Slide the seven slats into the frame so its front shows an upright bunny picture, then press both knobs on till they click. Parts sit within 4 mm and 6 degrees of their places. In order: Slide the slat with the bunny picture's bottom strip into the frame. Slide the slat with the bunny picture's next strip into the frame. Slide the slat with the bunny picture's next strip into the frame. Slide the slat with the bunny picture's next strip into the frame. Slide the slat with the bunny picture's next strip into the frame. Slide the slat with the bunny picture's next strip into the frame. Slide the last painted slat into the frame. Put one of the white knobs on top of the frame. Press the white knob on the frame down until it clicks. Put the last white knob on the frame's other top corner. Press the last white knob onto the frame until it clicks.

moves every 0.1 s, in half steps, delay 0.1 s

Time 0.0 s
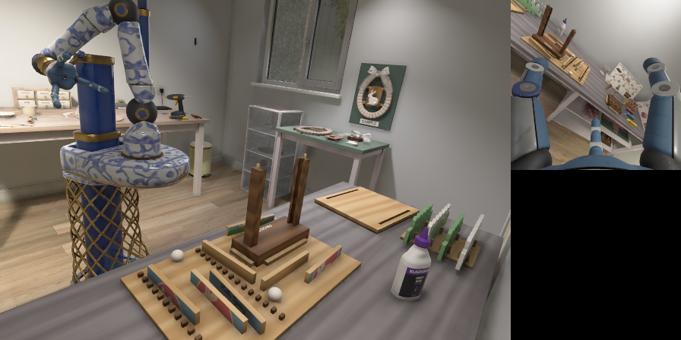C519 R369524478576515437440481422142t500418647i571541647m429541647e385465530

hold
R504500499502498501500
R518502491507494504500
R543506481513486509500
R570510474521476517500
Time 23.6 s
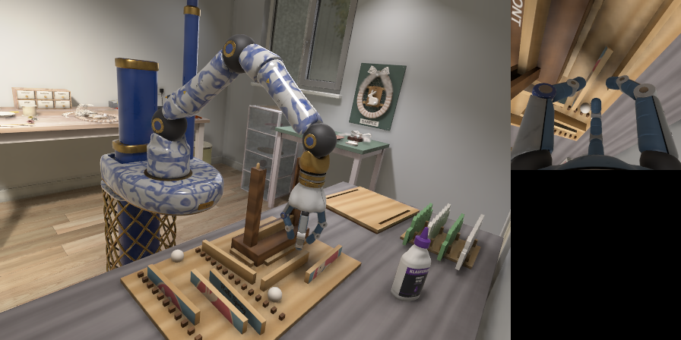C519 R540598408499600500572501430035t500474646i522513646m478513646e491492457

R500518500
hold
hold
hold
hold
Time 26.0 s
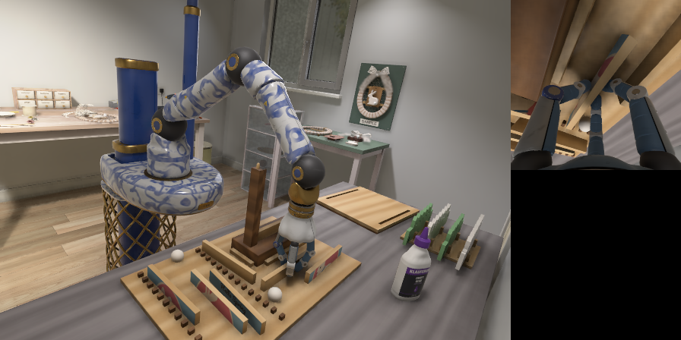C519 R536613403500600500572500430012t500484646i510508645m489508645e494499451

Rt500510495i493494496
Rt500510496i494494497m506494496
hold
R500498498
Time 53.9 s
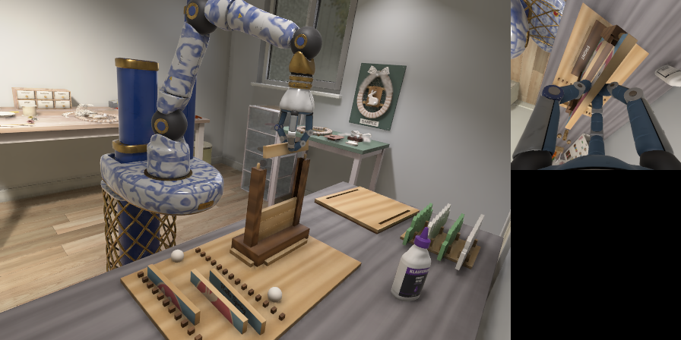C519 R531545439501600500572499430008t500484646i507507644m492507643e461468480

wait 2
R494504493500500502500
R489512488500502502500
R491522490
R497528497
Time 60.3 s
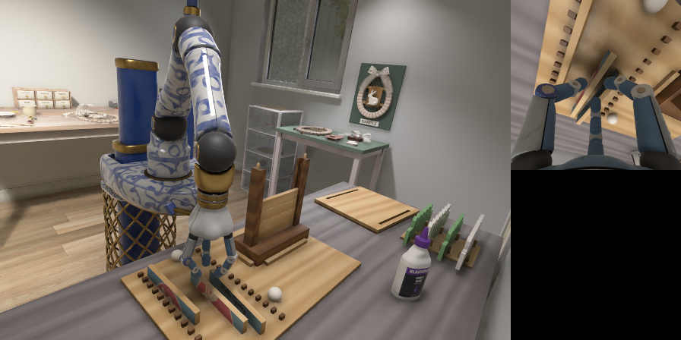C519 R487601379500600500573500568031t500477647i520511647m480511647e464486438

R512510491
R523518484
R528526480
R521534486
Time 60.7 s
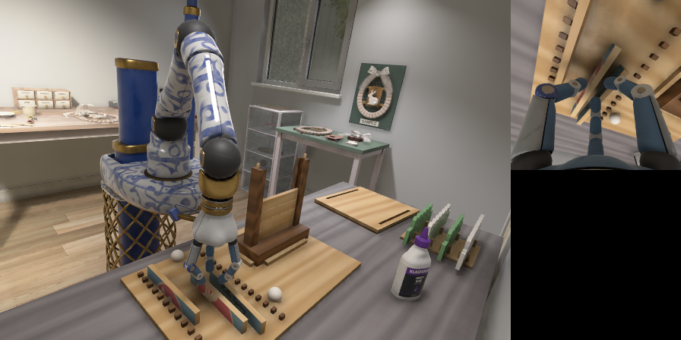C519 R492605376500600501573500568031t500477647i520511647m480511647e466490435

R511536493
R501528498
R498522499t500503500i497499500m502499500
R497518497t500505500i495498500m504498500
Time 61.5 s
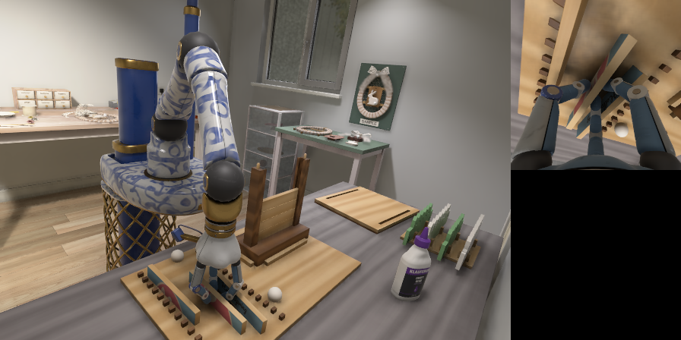C519 R493613375500600500573500568018t500483647i515509647m485509647e468495431

R503500503t500506497i492495495m507496496
R503500503t500509495i489493493m511493494
Ri491493495m509494495
Rt500509496i492493496m507494496
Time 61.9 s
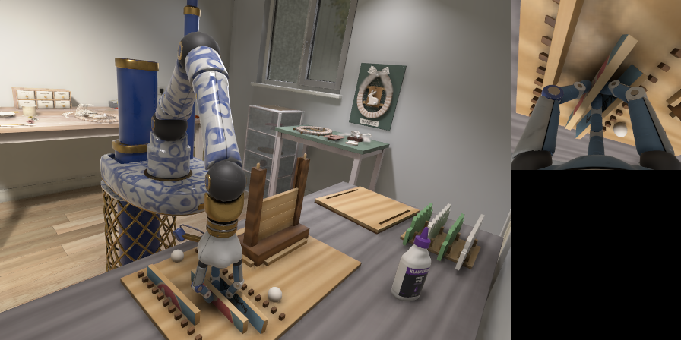C519 R493613376500600500573500568009t500484646i508507644m491507644e469495431

Rt500510496i495494497
Rm504494497
hold
Rt500510495i497493497m503494497
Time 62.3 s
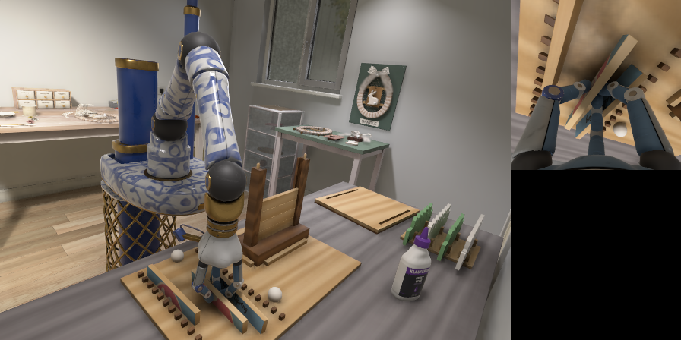C519 R493613376500600500573500568009t500484646i507507644m492507644e469495431

hold
R500496500
R500486500
R500470500i498492497m502493497
R502444501500504500500
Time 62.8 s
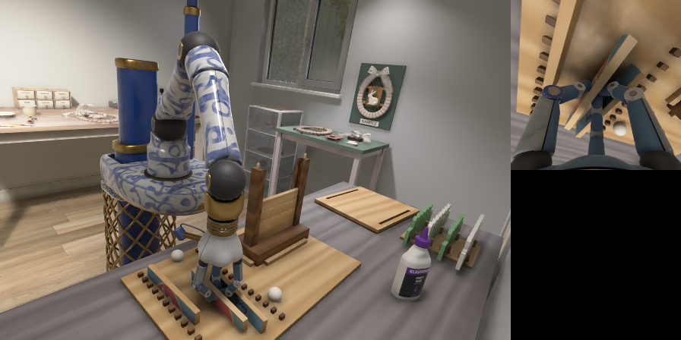C519 R493611376500600500573500568009t500484646i507507644m492507644e468494432

R507418502500510500500
R522404505500532500500
R537400507500554500500i498492497m501493498
R547400513500566500500
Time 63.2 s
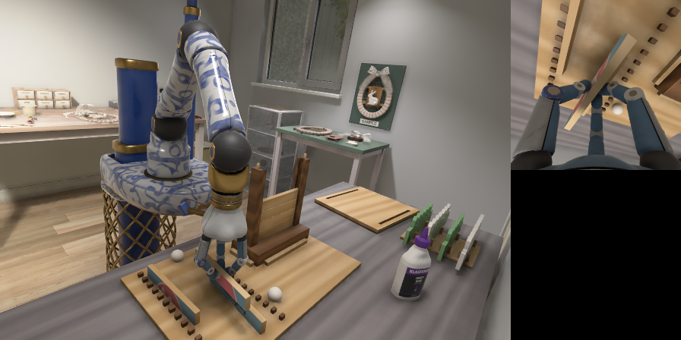C519 R497591377500600500586500550009t500483646i507507644m491507644e468486440

R549404521500570500500
R548408533500568500500i499492498
R549416545500566500500e515478552
R548424558502566500500e514476554
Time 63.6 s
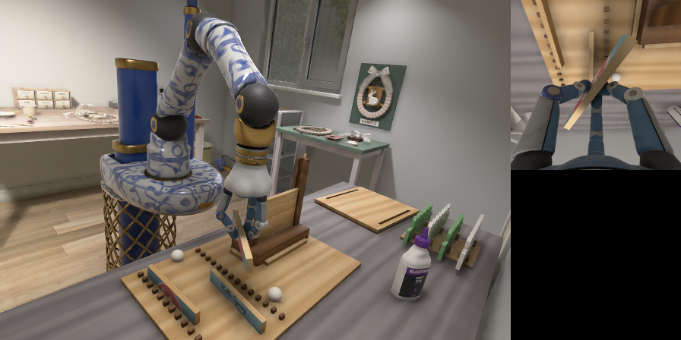C519 R507573382500600499600500509009t500483646i508507644m491506644e470481451

R546430567502566500500
R545432573500566500500t500511495i499491498m500493499
R544438575500564500500
R541442580500566500500
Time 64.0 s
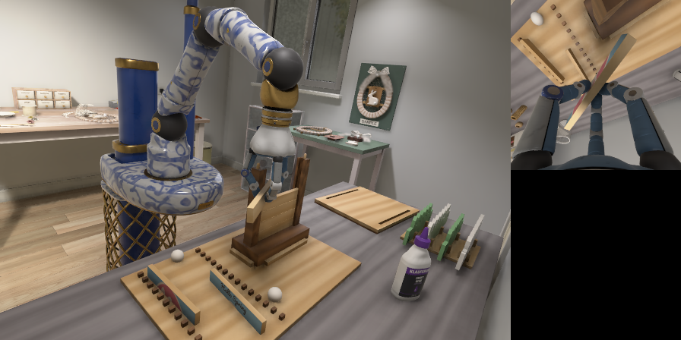C519 R517558396500600499592500461009t500483646i508506644m491506644e471475463

R538448583502564500500
R535454588502542500500
R532458593500518500500
R525468597
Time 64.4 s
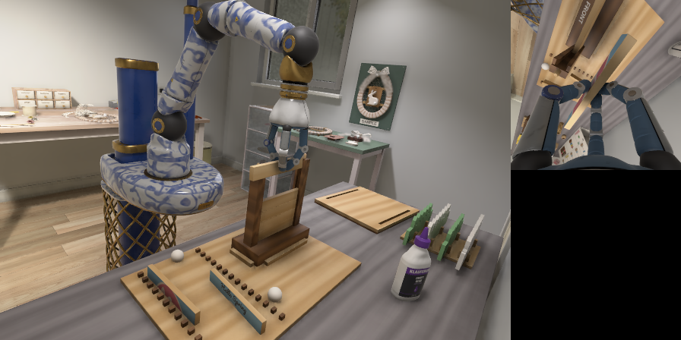C519 R525547415500600499572499430009t500483647i508506644m491506644e467471473

R518480596
R516492580i500492497m499494498
R515500560
R514504540
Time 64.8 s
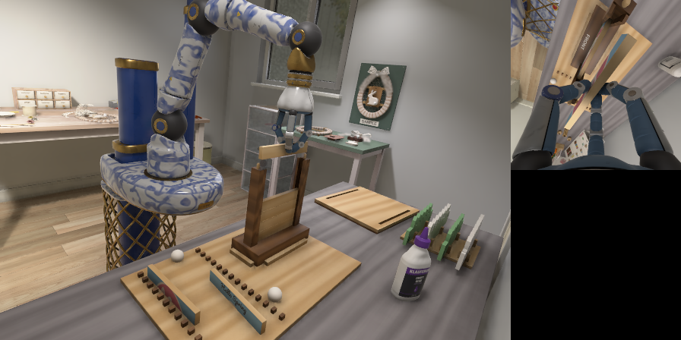C519 R529544433500600499571499430009t500483646i508506644m491506644e462468479

R511506528
R506506515
R503502505502500500500
hold
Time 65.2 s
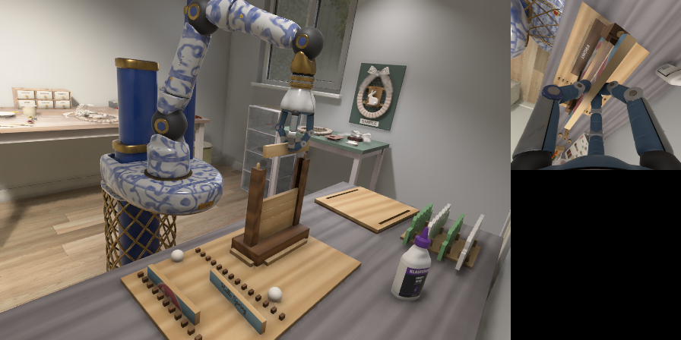C519 R531545439500600500571500430009t500483646i508506644m491506644e462468480

R500500500
hold
hold
Rt500512494i500492498
hold
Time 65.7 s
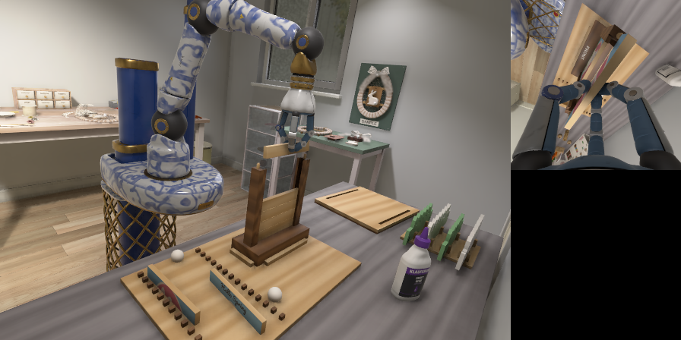C519 R531545439500600500571500430009t500483646i508506644m491506644e462468480

hold
R494502493499500502500
R487508489
R489518490
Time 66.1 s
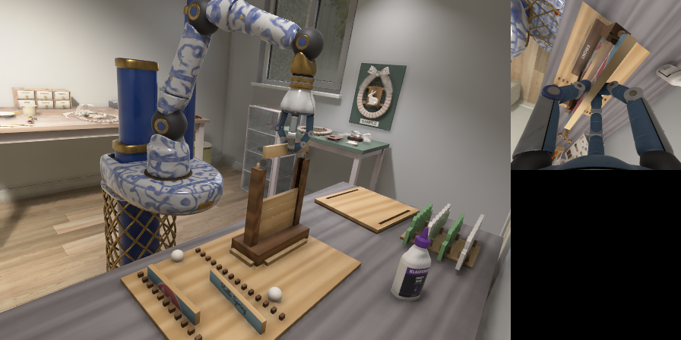C519 R530546437499600499571500430009t500483646i508506644m491506644e462468480

R495524497
R500528500
R500530500
R500532498
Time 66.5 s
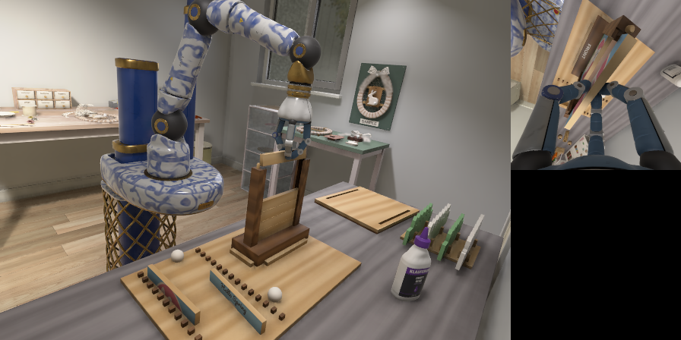C519 R530553437499600499571500430009t500483646i508506644m491506644e463468480

R500534500
R500546500
R500558500
R500564498
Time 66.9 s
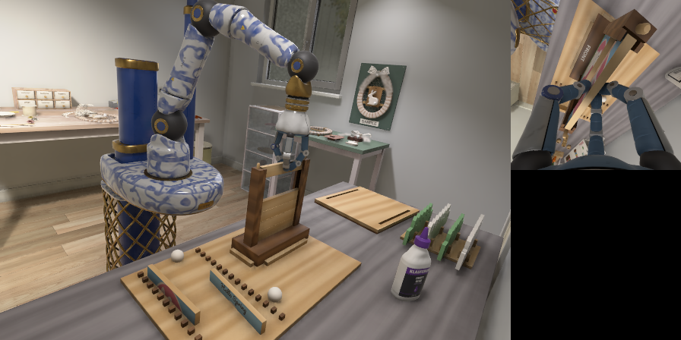C519 R530562437499600499571500430009t500483646i508506644m491506644e466470479

R500562500
R500548500
R500534500
R500522500
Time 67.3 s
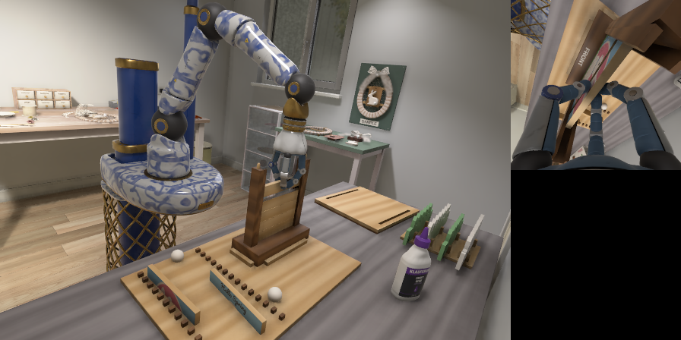C519 R530572437499600499571500430009t500483646i508506644m491506644e470471477

R500518500
hold
R500504500
hold
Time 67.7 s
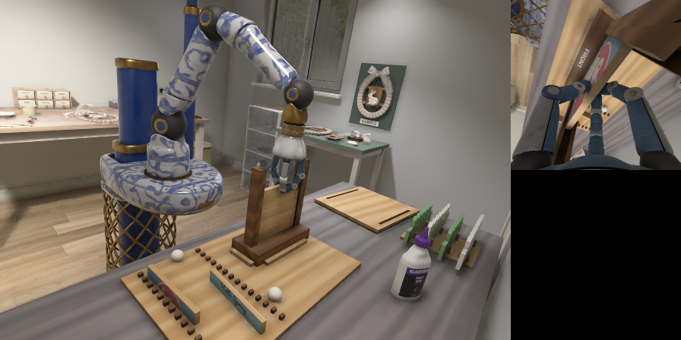C519 R530574437499600499571500430009t500484646i508506644m491506644e471472477

hold
Rt500509496i499496499m500496500
Rt500503499i500498500m500498500
Rt500499500i501500500m499500500
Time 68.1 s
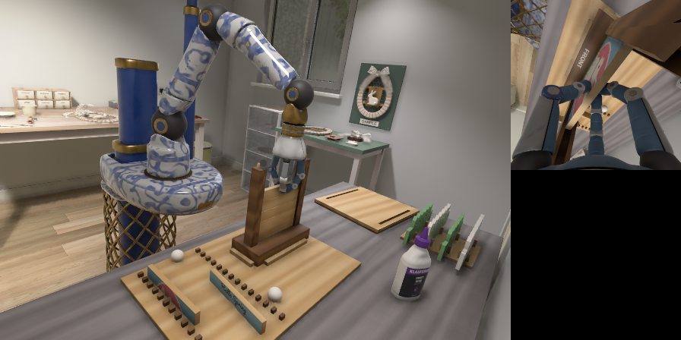C519 R530574437499600499571500430010t500483646i508507644m491507644e471472477

Rt500498500i502500500
R500502500t500498500m498501500
Rt500498500i503501500m497501500
Rt500495500i508504501m493503501
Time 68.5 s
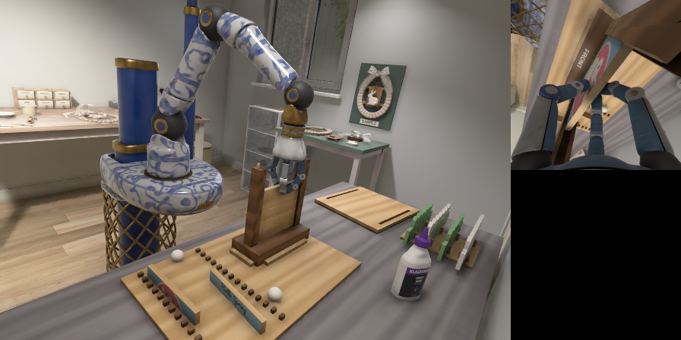C519 R530575437499600499571500430014t500480646i509508644m489508644e471472477

Rt500494500i512505502m491504502
Rm492504502
Rm494503501
R500498500i503501501
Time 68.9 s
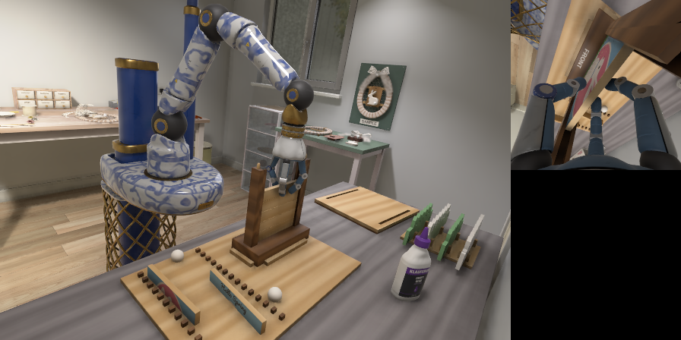C519 R530575437499600499571500430032t500474646i520513646m480512646e471472477

R500492500m498501501
R500484500
R500470498
R495454497500496500500
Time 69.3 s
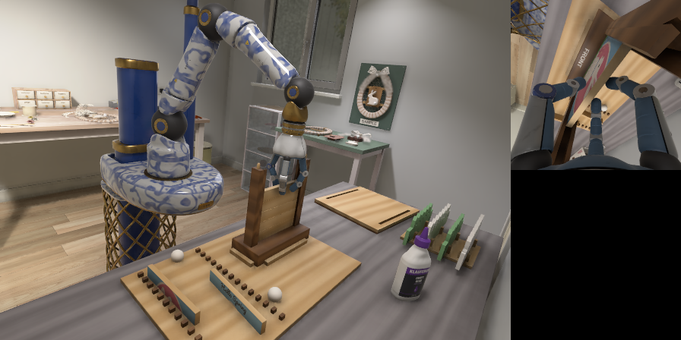C519 R530571437499600499571500430035t500474646i522513646m478513647e469471477

R484436486500482500500
R472422470500466500500
R461418458500454500500
R453420454500448502500
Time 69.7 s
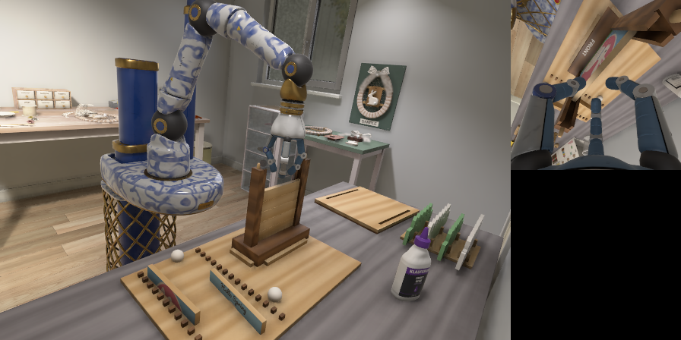C519 R523554430500600499587499452035t500474646i522513646m478513647e461468478

R442432451500444502500
R429446448500440502500
R419466448500440502500
R414488448500444502500
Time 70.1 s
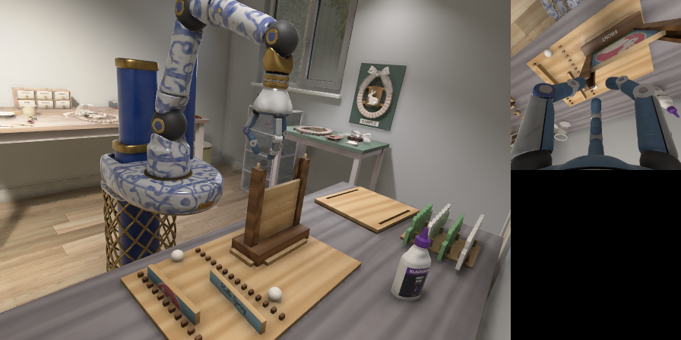C519 R507544419500600499600500492035t500474646i522513646m478513647e452466478

R418518447500450502500
R422542446500454502500
R431558447500458500500
R437566448500460500500
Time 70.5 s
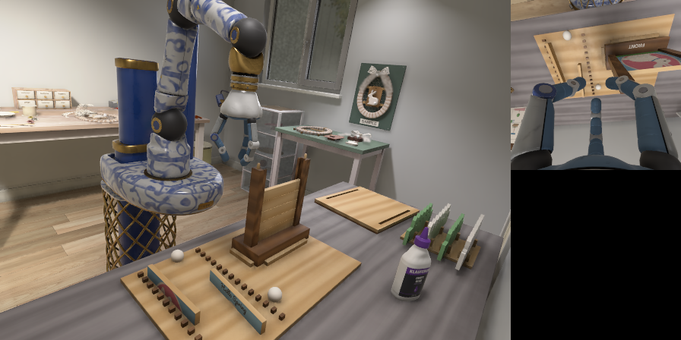C519 R493551410500600500598500521035t500474646i522513646m478513647e450466475

R443572448500464502500
R448574449500466502500
R448576451498468500500e529518460
R448576451498470500500
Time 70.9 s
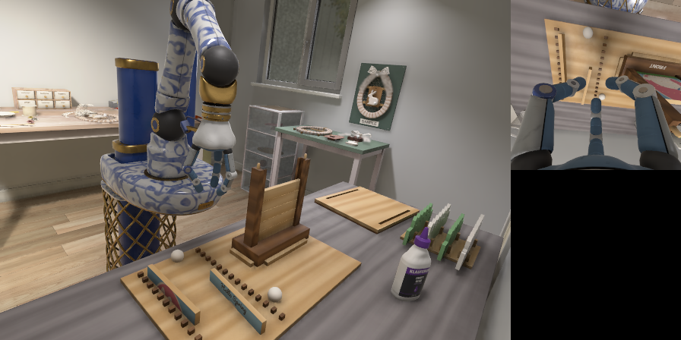C519 R480569397500600500588500548035t500474646i522513646m478513647e455469467

R450578451498472500500
R450578451500470500500
R451578453500470500500
R456574456498472500500
